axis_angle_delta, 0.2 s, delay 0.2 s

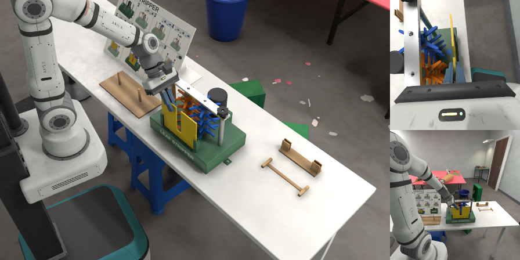R 403 -151 186, 13 -53 -84, -97 -24 0, 3. Base. Camera -46 -1087 1252, 33 57 -75, 87 -49 1

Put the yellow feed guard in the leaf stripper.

position: 0.0 0.0 0.0; rotation: -0.95 -0.29 -0.09 0.1; gripper: 1.4
base: 0.0 0.0 0.0
